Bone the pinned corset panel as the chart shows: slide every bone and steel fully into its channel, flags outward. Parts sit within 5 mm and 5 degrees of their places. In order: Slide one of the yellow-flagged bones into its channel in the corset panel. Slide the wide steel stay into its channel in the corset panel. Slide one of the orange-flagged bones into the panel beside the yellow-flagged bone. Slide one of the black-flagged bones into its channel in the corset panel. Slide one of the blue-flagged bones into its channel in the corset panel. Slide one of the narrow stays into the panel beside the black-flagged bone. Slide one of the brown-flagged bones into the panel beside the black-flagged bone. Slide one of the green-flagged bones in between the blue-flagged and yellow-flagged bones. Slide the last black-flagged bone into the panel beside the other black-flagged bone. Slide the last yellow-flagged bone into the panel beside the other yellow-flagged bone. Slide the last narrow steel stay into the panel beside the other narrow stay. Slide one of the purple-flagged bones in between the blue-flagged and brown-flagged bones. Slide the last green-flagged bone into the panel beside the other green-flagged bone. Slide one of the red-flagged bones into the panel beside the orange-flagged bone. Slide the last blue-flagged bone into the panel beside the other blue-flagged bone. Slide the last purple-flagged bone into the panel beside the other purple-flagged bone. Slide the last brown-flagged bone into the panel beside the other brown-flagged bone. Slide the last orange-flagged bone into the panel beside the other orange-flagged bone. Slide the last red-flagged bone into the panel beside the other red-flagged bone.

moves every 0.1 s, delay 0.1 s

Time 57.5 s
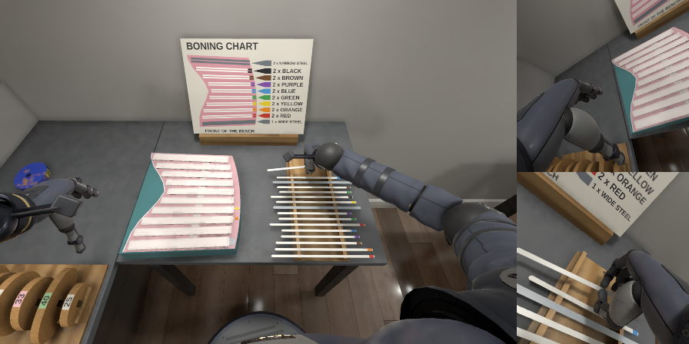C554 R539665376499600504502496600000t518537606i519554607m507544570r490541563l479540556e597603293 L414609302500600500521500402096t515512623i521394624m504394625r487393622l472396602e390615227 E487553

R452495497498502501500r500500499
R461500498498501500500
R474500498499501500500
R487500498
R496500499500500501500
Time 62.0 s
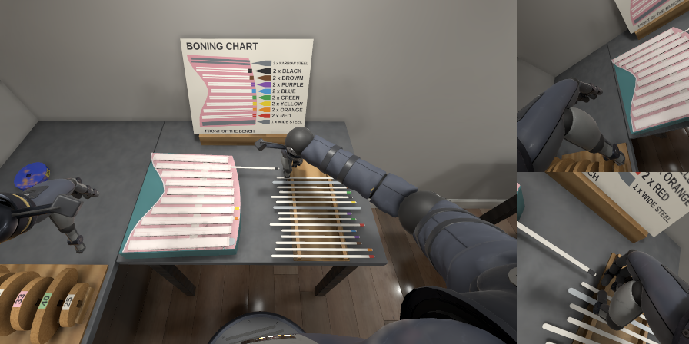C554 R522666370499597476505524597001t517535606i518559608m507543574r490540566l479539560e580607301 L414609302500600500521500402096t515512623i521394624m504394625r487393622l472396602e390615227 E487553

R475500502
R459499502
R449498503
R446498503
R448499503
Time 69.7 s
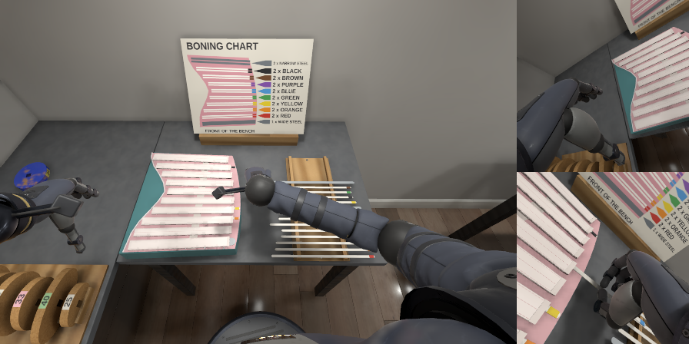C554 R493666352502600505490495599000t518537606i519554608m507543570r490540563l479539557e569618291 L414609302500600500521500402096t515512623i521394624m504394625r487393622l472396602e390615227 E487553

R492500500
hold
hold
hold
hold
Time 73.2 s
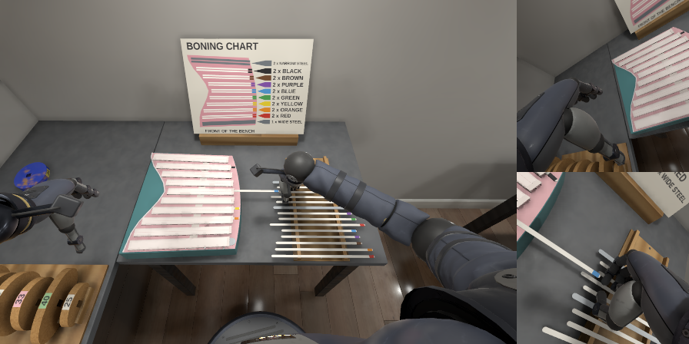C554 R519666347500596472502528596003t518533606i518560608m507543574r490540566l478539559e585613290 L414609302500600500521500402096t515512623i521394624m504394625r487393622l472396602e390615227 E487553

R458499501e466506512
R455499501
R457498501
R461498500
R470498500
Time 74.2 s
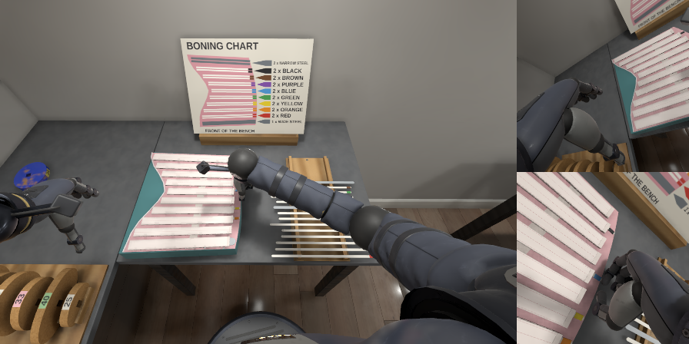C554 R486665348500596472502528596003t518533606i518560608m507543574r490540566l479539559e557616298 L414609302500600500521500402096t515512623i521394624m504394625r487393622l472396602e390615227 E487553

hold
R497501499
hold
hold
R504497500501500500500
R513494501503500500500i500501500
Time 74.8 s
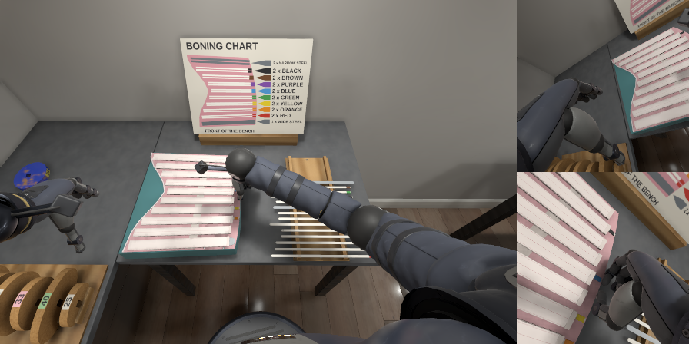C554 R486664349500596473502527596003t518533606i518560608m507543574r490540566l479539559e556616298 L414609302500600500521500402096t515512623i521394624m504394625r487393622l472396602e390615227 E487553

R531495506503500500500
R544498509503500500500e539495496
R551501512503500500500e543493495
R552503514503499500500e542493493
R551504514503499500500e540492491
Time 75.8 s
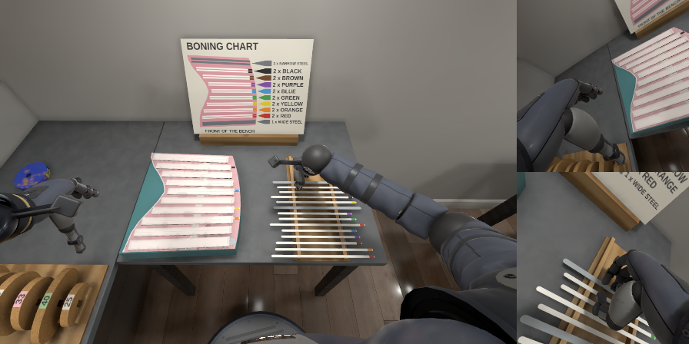C554 R534666361500599485501515599003t518533606i518561608m507543574r490540566l479539559e592609290 L414609302500600500521500402096t515512623i521394624m504394625r487393622l472396602e390615227 E487553

R534510510
R521508506
R509504502
R503501501
hold
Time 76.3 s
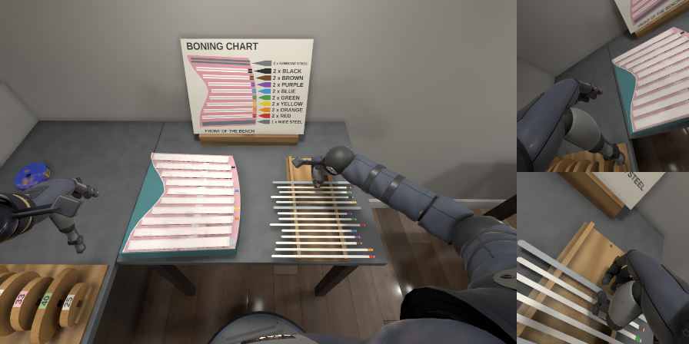C554 R547670365500599486501514599003t518533606i518561608m507543574r490540566l479539559e600605287 L414609302500600500521500402096t515512623i521394624m504394625r487393622l472396602e390615227 E487553

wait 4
R499499500
hold
hold
hold
R501505499
R501510499
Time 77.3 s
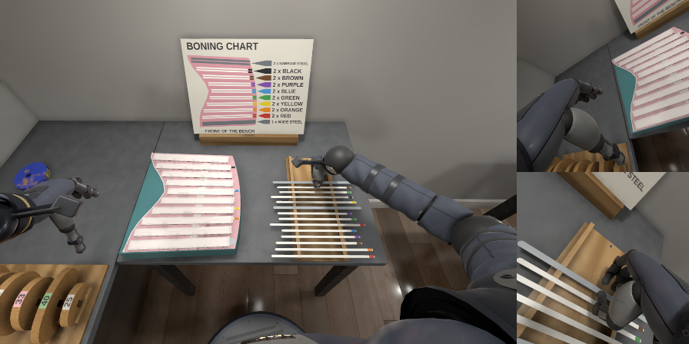C554 R547670365500599487501513599003t518533606i518561608m507543574r490540566l479539559e600606287 L414609302500600500521500402096t515512623i521394624m504394625r487393622l472396602e390615227 E487553

R500510499
R500507501
R500503505501501500500
R500501510504501500500
R500500510510500500500
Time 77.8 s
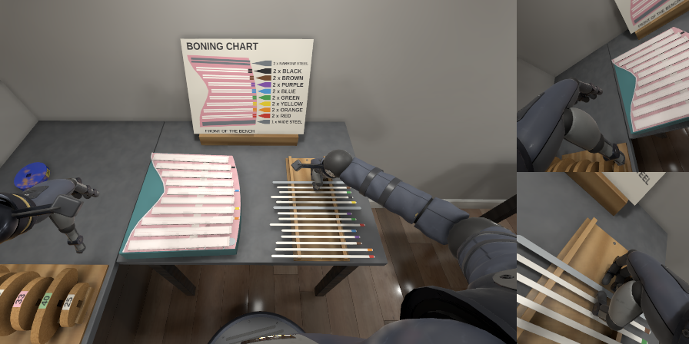C554 R547674366500599488502512599003t518533606i518561608m507543574r490540566l479539559e598607287 L414609302500600500521500402096t515512623i521394624m504394625r487393622l472396602e390615227 E487553

R500500508514500500500
R500500504510500500500
R500500501
R500500500501500500500
hold
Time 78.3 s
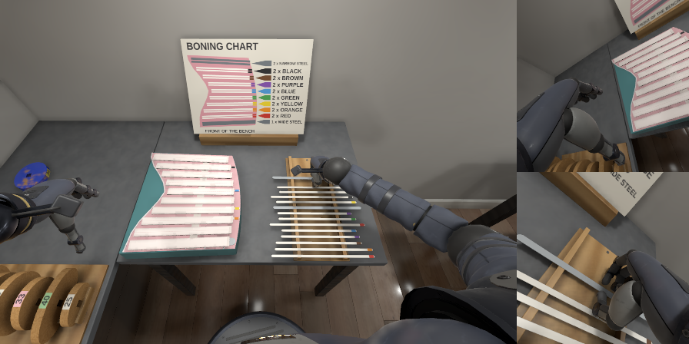C554 R547674370500600502502498600003t518533606i518561608m507543574r490540566l479539559e598609284 L414609302500600500521500402096t515512623i521394624m504394625r487393622l472396602e390615227 E487553

hold
Rt499504500i500496500
Rt500505500
Rt500504500i501495500
Rt500498500i500498500
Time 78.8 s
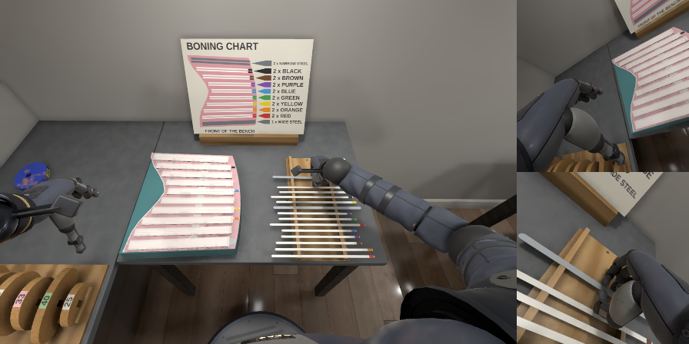C554 R547674370500600503502497600000t517537607i519557608m507543574r490540566l479539559e598609284 L414609302500600500521500402096t515512623i521394624m504394625r487393622l472396602e390615227 E487553

Rt500499499i500498499
Rt500501498i500498498m500500497r500500497l500500497
R500500500t501503498i501497498
R500497500i500498499m500500497r500500497l501500497
R500492500m500500497r500500497l501501498
R498484501m500500497l501501498e505493504
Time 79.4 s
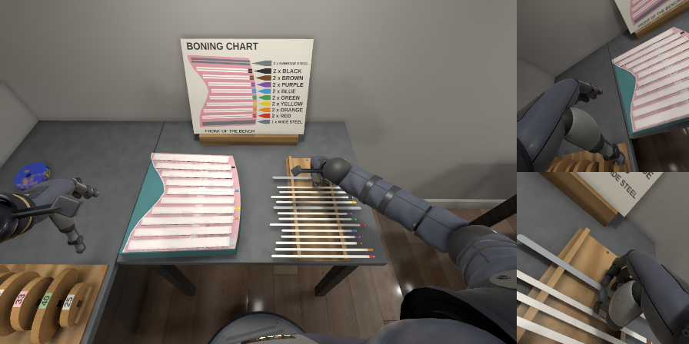C554 R547674370500600503502497600000t518536605i519556607m507543571r491540563l479539557e599609284 L414609302500600500521500402096t515512623i521394624m504394625r487393622l472396602e390615227 E487553

R494479503m500500497r499501498l500501498
R481478508
R468480514499501501500
R458488519498502501500
R455496521498502501500i500498499m500501499r500501499
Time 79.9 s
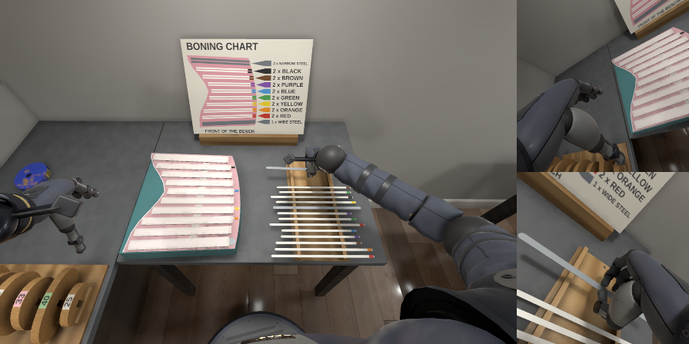C554 R539664373499600502503498600000t518536605i519556607m507543567r490541560l479541554e595608289 L414609302500600500521500402096t515512623i521394624m504394625r487393622l472396602e390615227 E487553

R458499519499502501500
R465499516
R476500511500501501500
R486500506
R493500503
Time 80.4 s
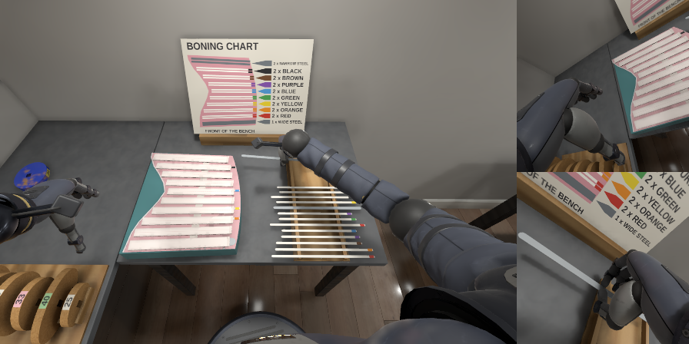C554 R520663382498600500506500600000t518536605i519556607m507544566r490542559l479541554e576610299 L414609302500600500521500402096t515512623i521394624m504394625r487393622l472396602e391615227 E487553

hold
hold
hold
R493502499500498496500
R485504499500497493500
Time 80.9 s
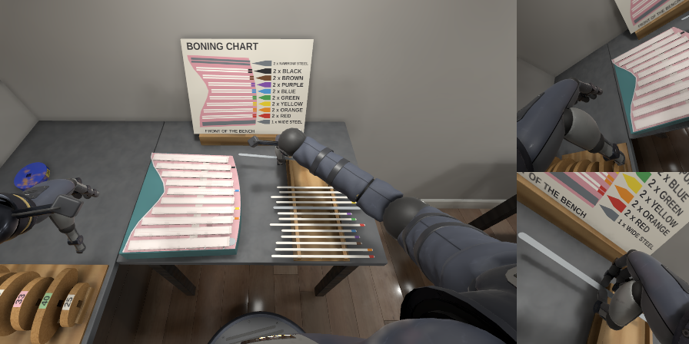C554 R518663383498600500506500600000t518536605i519556607m507544566r490542559l479541554e574610300 L414609302500600500521500402096t515512623i521394624m504394625r487393622l472396602e390615227 E487553

R483506500500498495500e484498508
R486507501
R488505501
R485502500
R477500501t500502500
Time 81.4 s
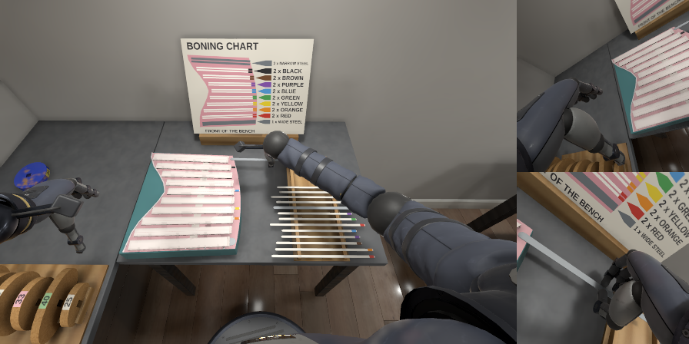C554 R510666383504600500503500600000t518536605i519556607m507544566r490542559l479541554e566610303 L414609302500600500521500402096t515512623i521394624m504394625r487393622l472396602e390615227 E487553

R467500502
R456500502
R449500502
R455500502
R468500501
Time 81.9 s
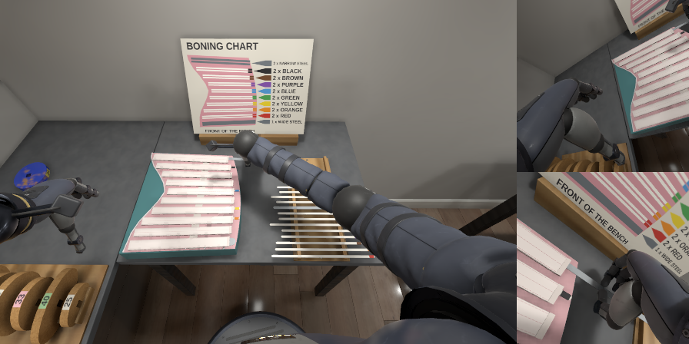C554 R487666385504600500503500600000t518536606i519556608m507544566r490542559l479541554e544608306 L414609302500600500521500402096t515512623i521394624m504394625r487393622l472396602e391615227 E487553

R484499501500500500500
R495499500
hold
Ri501497498
Ri501497499
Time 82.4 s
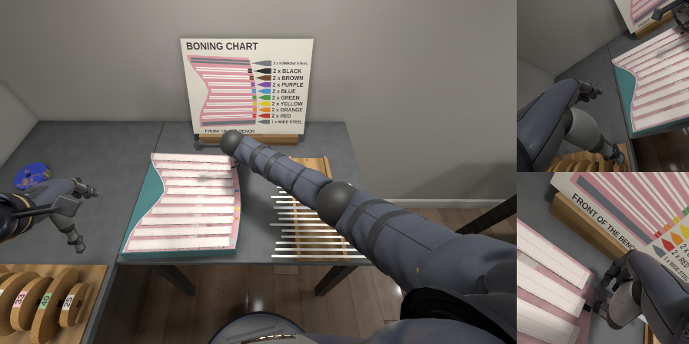C554 R482666385504600500503500600000t518536606i519556608m507544566r490542559l479541554e539606307 L414609302500600500521500402096t515512623i521394624m504394625r487393622l472396602e390615227 E487553

R500500500t500501500i500499500
Rt500499500i500501500
R501500500t500498500i499503500
Rt500497500
Rt500498500
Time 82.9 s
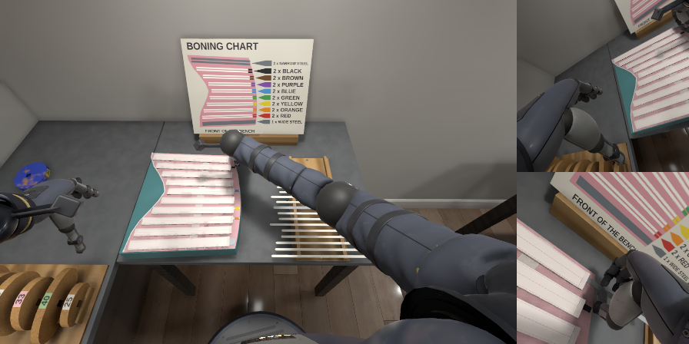C554 R482666385504600500503500600001t518535606i518558608m507544566r490542559l479541554e540606307 L414609302500600500521500402096t515512623i521394624m504394625r487393622l472396602e390615227 E487553

R501500500i500501500m500499503r500500502l500500502
R504499500i500501500m500499505r500499505l500500503
R510498499499500500500m499500506
R524496498496501501500m499500505r500499503e524502502
R537493497492501502500m500500502r500500502l500500501
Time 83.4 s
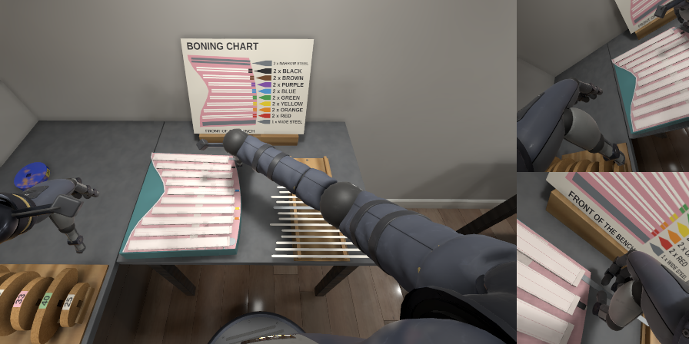C554 R485665385504600498503501600003t518534606i518560608m506544572r490541564l478541557e542607307 L414609302500600500521500402096t515512623i521394624m504394625r487393622l472396602e391615227 E487553

R546495496491501502500m500500502r500500502
R548498494492501502500l500499501
R548500492493501502500
R547501492493501501500l500499501
R542502492494501501500l501500501
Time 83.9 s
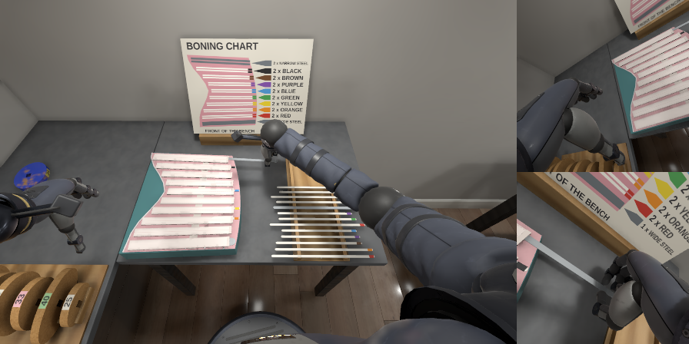C554 R510664381500599484505516599003t518534606i518560608m506543574r490540566l478540558e562609305 L414609302500600500521500402096t515512623i521394624m504394625r487393622l472396602e390615227 E487553

R533502494495501501500l501500501
R518505497
R503507499498500500500l500499501
R492506500
R483502501e489498506
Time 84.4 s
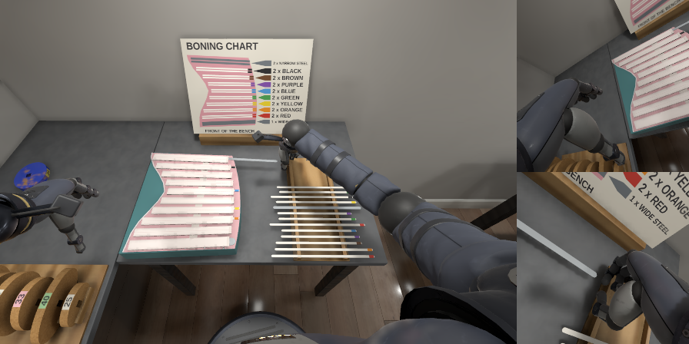C554 R521666378499598478506522597003t518534606i518560608m506543574r490540566l479539559e571609302 L414609302500600500521500402096t515512623i521394624m504394625r487393622l472396602e390615227 E487553

R473499502
R465498503
R459499503
R457499503
R457499503
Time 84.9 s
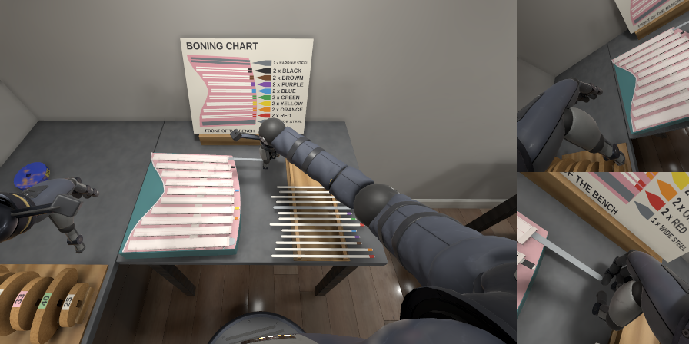C554 R501666380499597478506522597003t518534606i518560608m506543574r490540566l478539560e555607307 L414609302500600500521500402096t515512623i521394624m504394625r487393622l472396602e390615227 E487553

R459498503
R463498502
R467499502
R475499501
R483497501
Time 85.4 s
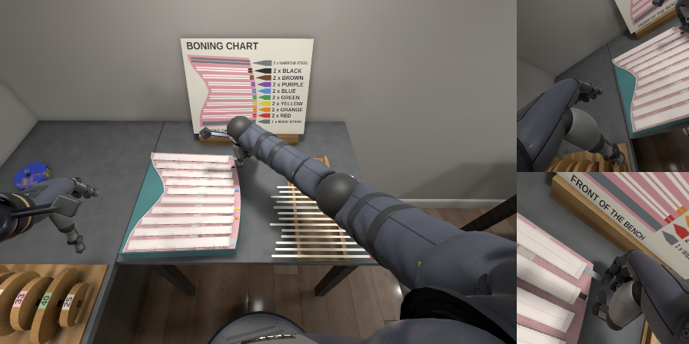C554 R483665381499597478506522597003t518534606i518560608m506543574r490540566l478539560e539603309 L414609302500600500521500402096t515512623i521394624m504394625r487393622l472396602e390615227 E487553

R490497501
R495498501
R497500500
hold
R499500500
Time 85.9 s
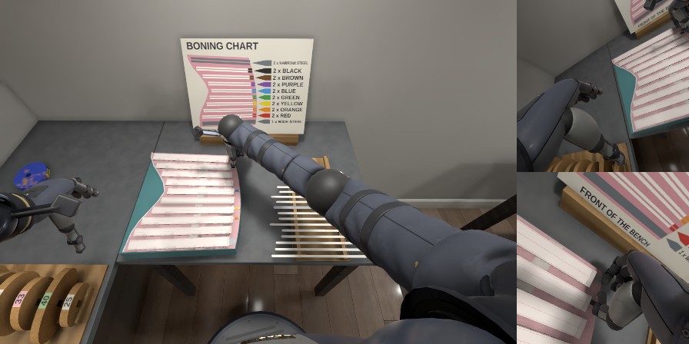C554 R479664382499598478506522597003t518534606i518560608m506543574r490540566l478539560e534601310 L414609302500600500521500402096t515512623i521394624m504394625r487393622l472396602e390615227 E487553

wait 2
R505497499501500500500t500501499i500498499
R514493497502499500500t500503499i500497499m500500497r500500497l501501498
R529494493503499500500t500503499l501500497e539514496
R541497488502499500500i500498499m500500497r500500497l501500497
R547501485502499500500t500499501i500501501m500500502r500500502l500500502
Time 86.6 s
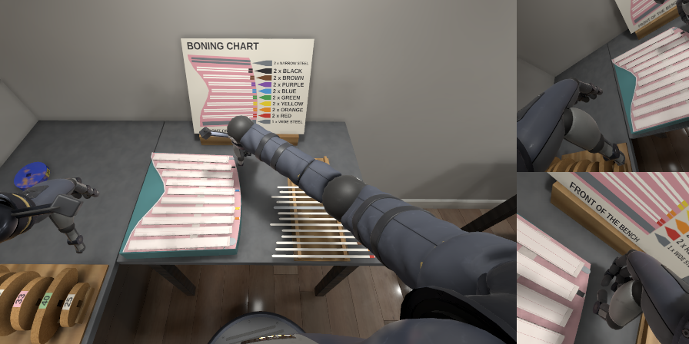C554 R488662380499598482505518598000t518536605i518557607m506543571r490540563l479539557e543605309 L415609302500600500521500402096t515512623i521394624m504394625r487393622l472396602e391615227 E487553

R549503484502499500500r500500502l500500502
R549504483501499500500r500500502
R548503483501499500500r500500501l500500501
R548503484502499500500m500500501
R549504484502499500500
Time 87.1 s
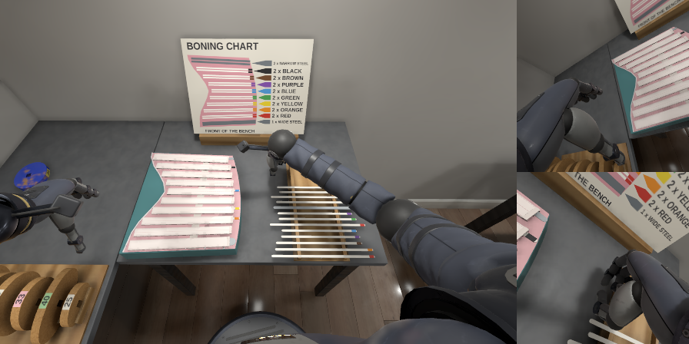C554 R516664370499599486503514599001t518535606i518559608m506543574r490540566l479539560e576612297 L414609302500600500521500402096t515512623i521394624m504394625r487393622l472396602e390615227 E487553

R549505483502499500500e547495479
R548505483
R546507484501500500500
R542509486501499500500
R531509490
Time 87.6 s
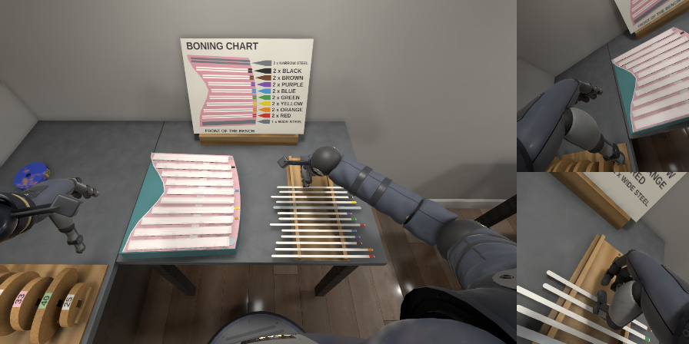C554 R539667362500599489502511599001t518535606i518559608m506543574r490540566l479539560e595609287 L414609302500600500521500402096t515512623i521394624m504394625r487393622l472396602e390615227 E487553

R519508493500500500500
R509505497
hold
hold
hold
R500505501
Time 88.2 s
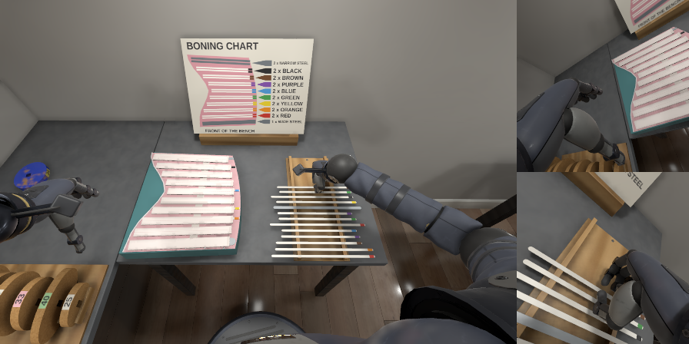C554 R547670359500599489502511599001t518535606i518559608m506543574r490540566l479539560e602607282 L414609302500600500521500402096t515512623i521394624m504394625r487393622l472396602e390615227 E487553

R500510501
R499510500
R500507501502500499500
R500503502509500499500
R500500503514500500500
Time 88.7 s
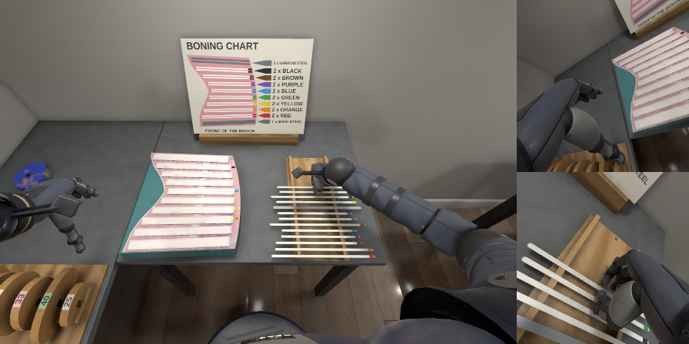C554 R547673360500600490502510599001t518535606i518559608m506543574r490540566l479539560e601608281 L414609302500600500521500402096t515512623i521394624m504394625r487393622l472396602e390615227 E487553

R500499502510500500500
R500500501504500500500
hold
hold
hold
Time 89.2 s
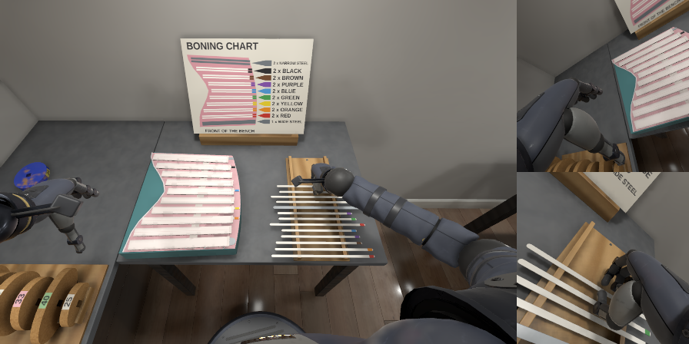C554 R547673362501600504502496600001t518535606i518559608m506543574r490540566l479539560e601610277 L414609302500600500521500402096t515512623i521394624m504394625r487393622l472396602e390615227 E487553

hold
hold
R501501500
hold
hold
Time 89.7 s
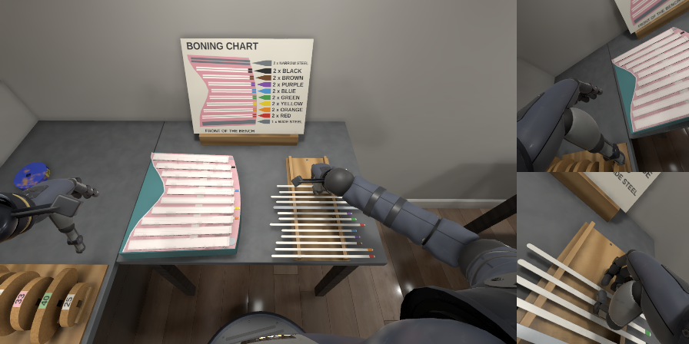C554 R547673362500600504502496600001t518535606i518559608m506543574r490540566l479539560e601610277 L414609302500600500521500402096t515512623i521394624m504394625r487393622l472396602e390615227 E487553

Rt499500501
hold
Rt499504500i500495500
Rt500504500
Ri500495500
Rt500498500i500499499
Rt501499499i501498498m500500498r500500499l500500499
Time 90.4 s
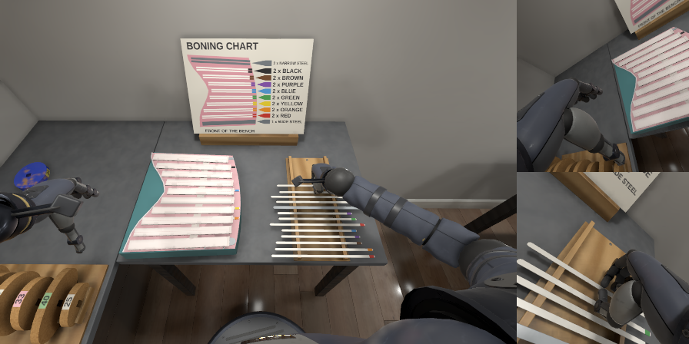C554 R547673362501600504502496600000t517538607i519555609m506543574r490540566l479539560e602610277 L414609302500600500521500402096t515512623i521394624m504394625r487393622l472396602e390615227 E487553

Rt501501499i501497499r500500498l500500498
R500498500m500500497r500500497l500500497
R499495500
R497488500m500500498r500501498
R494478501l501501499e503493506
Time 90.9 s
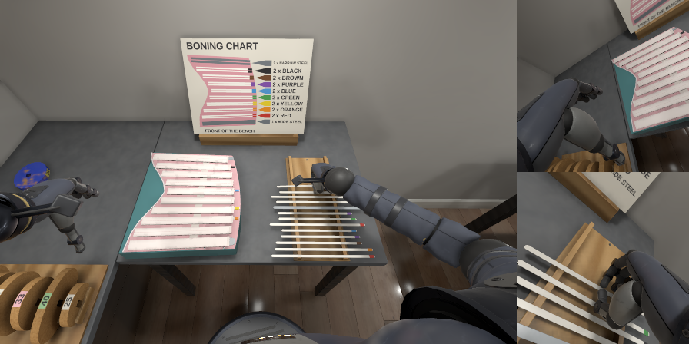C554 R547671361501600504502496600000t518537606i519554609m506543571r490540563l478539557e602609278 L414609302500600500521500402096t515512623i521394624m504394625r487393622l472396602e390615227 E487553

R481474504e494498512
R463479508499501501500e477508519
R450488510498501501500e463514522
R448495511497501501500t500502499i500498499e457514522
R456499508498501501500e462510517
